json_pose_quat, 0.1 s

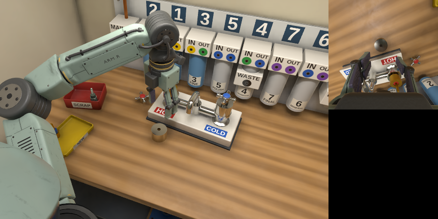R 679 -2 129, 1 1 -100, 41 91 1, 66. Camera 154 -195 689, 65 23 -72, 34 -94 1
{"arm": {"position": [0.679, -0.002, 0.129], "rotation": [0.005, 0.209, 0.978, 0.004], "gripper": 0.066}}

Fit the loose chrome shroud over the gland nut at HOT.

{"arm": {"position": [0.662, -0.002, 0.088], "rotation": [0.003, 0.226, 0.974, 0.000]}}
